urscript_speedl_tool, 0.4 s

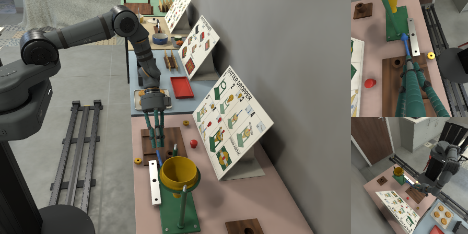R -33 728 783, 16 71 -68, -76 -35 -55, 22. Base. Camera 1541, 3 60 80, 100 -5 0

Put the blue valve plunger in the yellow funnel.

speedl(in_tool([-0.003, -0.001, 0.003, 0.00, 0.00, 0.00]), a=5)
rq_move(210)
set_base([0.000, 0.000, 0.000])
